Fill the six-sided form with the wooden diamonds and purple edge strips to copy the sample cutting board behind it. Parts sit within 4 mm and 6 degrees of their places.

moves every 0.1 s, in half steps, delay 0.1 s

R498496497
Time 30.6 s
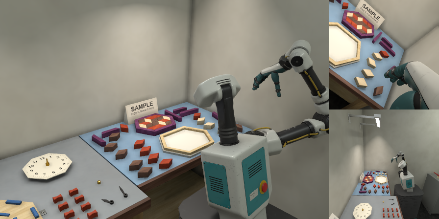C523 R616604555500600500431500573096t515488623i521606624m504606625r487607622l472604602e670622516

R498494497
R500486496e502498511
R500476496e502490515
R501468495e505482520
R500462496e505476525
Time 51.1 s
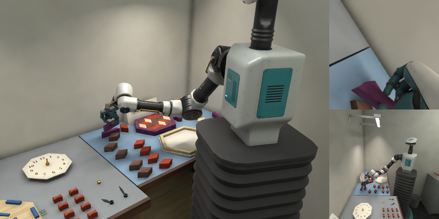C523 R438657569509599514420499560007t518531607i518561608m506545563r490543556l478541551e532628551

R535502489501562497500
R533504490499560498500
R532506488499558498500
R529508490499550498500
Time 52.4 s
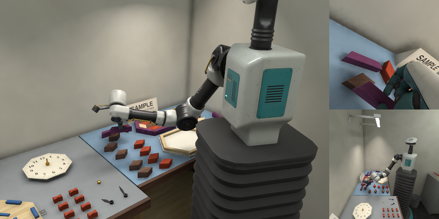C523 R451661567517598504475500597007t518531607i518561608m506545563r490543556l478541551e527631539

B501528468
B502539457
B503549446
B504556437
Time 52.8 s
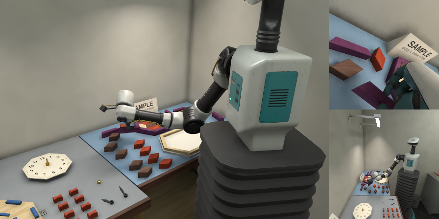C523 R467660564517598502488500599007t518531607i518561608m506545563r490543556l478541551e538631528

B504562430
B505565426
B505566424
B505566424
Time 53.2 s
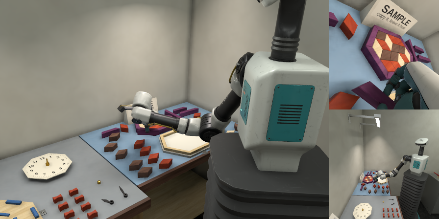C523 R493660558517598498509500600007t518531607i518561608m506545563r490543556l478541551e554631509

B505564428
B504559434
B503551442
B502542452
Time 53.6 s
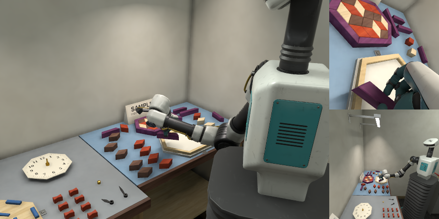C523 R512660548517598496526500597007t518531607i518561608m506545563r490543556l478541551e565631487

B502532464
B501521476
hold
hold
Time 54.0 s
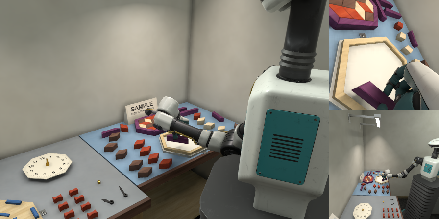C523 R519660543517598495533500594007t518531607i518562608m506545563r490543556l478541551e568631479

hold
hold
hold
hold
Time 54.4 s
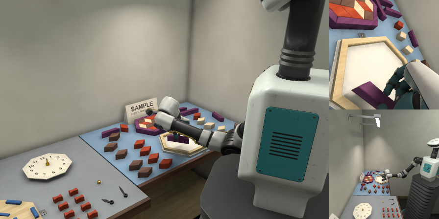C523 R520661544517598494533500594007t518531607i518562608m506545563r490543556l478541551e568631479

hold
hold
hold
R497508499
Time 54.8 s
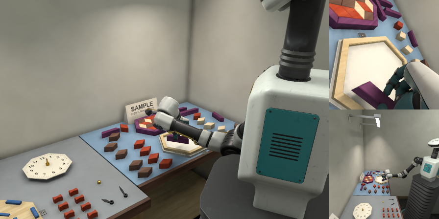C523 R519661544517598494533500594007t518531607i518562608m506545563r490543556l478541551e568631479

R492518498
R493516495t499504498i501493496
R495506496
R501500497
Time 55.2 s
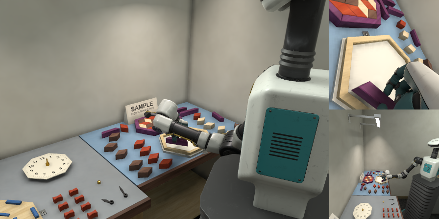C523 R518664544517598494533500594007t517531607i518561608m506545563r490543556l478541551e567632477

R502498499
hold
hold
hold
hold
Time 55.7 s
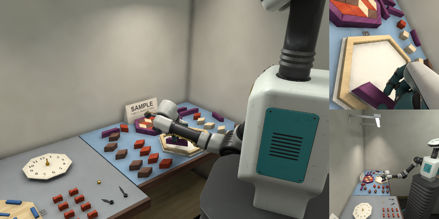C523 R518664544517598494533500594007t517531607i518561608m506545563r490543556l478541551e567632477

hold
R499496498
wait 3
R503498498499500503500
R509498499497500506500
R513496502494502510500
R512498500496502509500
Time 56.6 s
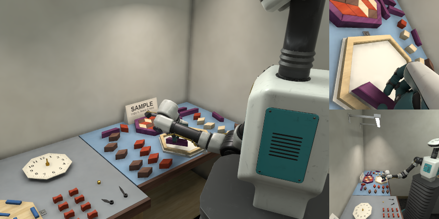C523 R519664544514599493533502594007t517531607i518561608m506545563r490543556l478541551e570631479

R507502500
R501508497
R499506498
R498506497
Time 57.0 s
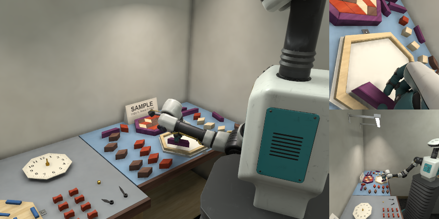C523 R520666544511599491533504594007t517531607i518561608m506545563r490543556l478541551e572631479

R501508497
R501510497
R502508499
R499508498
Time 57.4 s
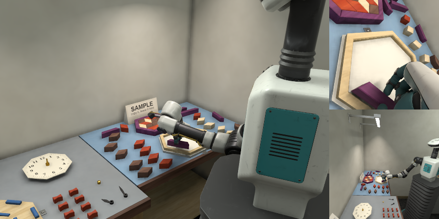C523 R520668544511599491533504594007t517531607i518561608m506545563r490543556l478541551e572632479

R499508498
R499508498
R501506497
R501506497
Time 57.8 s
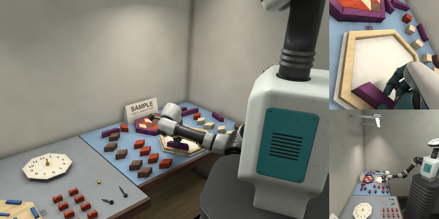C523 R520670545511599492533504594007t517531607i518561608m506545563r490543556l478541551e572632478

R499504498
R499502498t500502499i501496498
R498502497t500500501i500499500
Rt500497500i500502500
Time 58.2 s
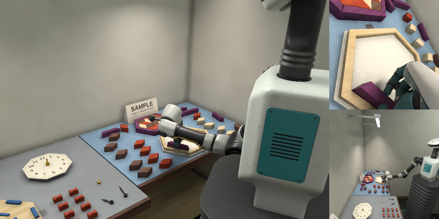C523 R520671545511599492534504594007t516531606i518562608m506545563r490543556l478541551e572632478

R499502498t500495500i499504500
R499500498t500493501i499507499m500499503r500499502l500499501
Rt500496500m500499506r501497503l501498505
Ri500503500r500498506l500499504
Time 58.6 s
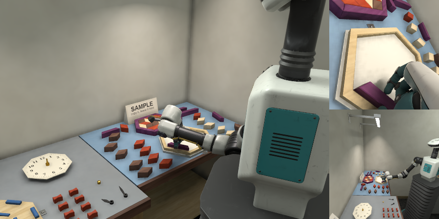C523 R520672544511599491533505594016t516525607i517568607m506544565r490542557l478540552e572632478

R501494497t501501499m500500506r500499504l500499503
R499484498m500500506r500500503l500500502
R498474497500498500500t500494500i499506500r500500502
R491468480502492503500t499491501i499508500r500500502l501500502
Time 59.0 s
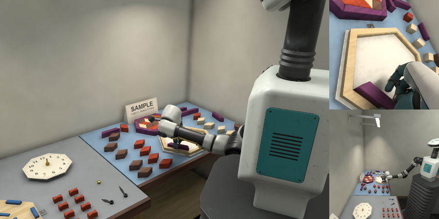C523 R520670544511599492533504594016t517525606i517569608m506544572r490541562l478539556e572632478

R481474455503482505500m500500501r500500502
R467482424504470507500t499496500r500500502l500500502
R454488402506460510500r500500502l500500502
R452496394507456512500r500500502
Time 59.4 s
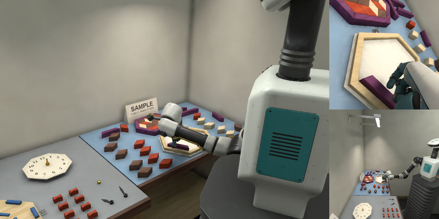C523 R514666534508600495518503598029t516517607i516577608m506544574r490540564l478539558e574637468

R453502400504456511500
R464508422503466510500l501500501
R476510447502478508500
R488508472500488504500
